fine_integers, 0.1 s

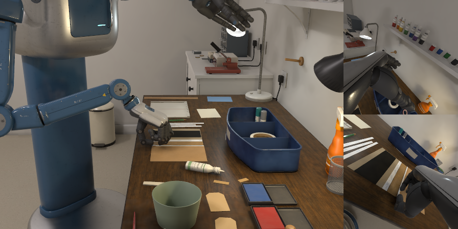R 395 117 4, 3 2 -100, 72 69 4, 4, tips 24 48 155, 25 86 157, 9 62 105, -14 57 94, -31 55 84. L 598 370 489, 79 17 -59, 26 -96 6, 136, tips 21 15 175, 30 -148 177, 6 -149 178, -18 -150 173, -40 -147 146. Camera 1355 -804 595, -65 69 -33, 73 69 0
39483,11719,391,12181,28685,468,440,2431,4819,15456,2500,8608,15699,899,6169,10521,-1392,5722,9397,-3064,5528,8450,59756,36989,48906,-27180,-3969,-13903,13630,2131,1543,17529,2994,-14844,17698,564,-14897,17792,-1783,-14994,17260,-3991,-14701,14587

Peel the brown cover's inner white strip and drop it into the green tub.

39119,11752,-114,12156,28614,875,395,2423,4834,15453,2504,8495,15685,885,6173,10460,-1395,5726,9391,-3037,5525,8460,59718,36969,48935,-27159,-3962,-13915,13630,2131,1543,17530,2994,-14844,17698,564,-14897,17792,-1783,-14994,17260,-3991,-14701,14587
